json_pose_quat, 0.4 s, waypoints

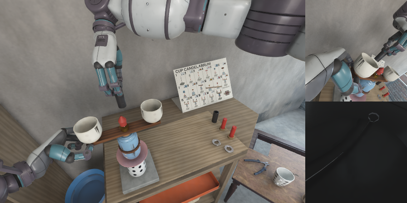R 775 32 432, -1 0 -100, -75 66 1, 20, tips 21 37 153, 34 78 155, 9 77 154. L 749 166 291, -25 -90 -37, -96 27 -1, 20, tips 24 -30 134, 25 -84 135, 9 -55 78. Camera 374 142 652, 69 -41 -59, -57 -82 -10
{"right": {"position": [0.775, 0.032, 0.432], "rotation": [0.003, 0.414, -0.910, -0.002], "gripper": 0.020, "thumb": [0.021, 0.037, 0.153], "index": [0.034, 0.078, 0.155], "middle": [0.009, 0.077, 0.154]}, "left": {"position": [0.749, 0.166, 0.291], "rotation": [0.446, 0.499, -0.660, 0.341], "gripper": 0.020, "thumb": [0.024, -0.030, 0.134], "index": [0.025, -0.084, 0.135], "middle": [0.009, -0.055, 0.078]}}

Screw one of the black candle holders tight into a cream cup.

{"right": {"position": [0.759, 0.121, 0.460], "rotation": [0.002, 0.497, -0.868, -0.003], "gripper": 0.005, "thumb": [0.023, 0.050, 0.149], "index": [0.033, 0.070, 0.153], "middle": [0.008, 0.070, 0.152]}, "left": {"position": [0.749, 0.165, 0.291], "rotation": [0.445, 0.499, -0.660, 0.342], "gripper": 0.005, "thumb": [0.025, -0.040, 0.130], "index": [0.027, -0.074, 0.131]}}
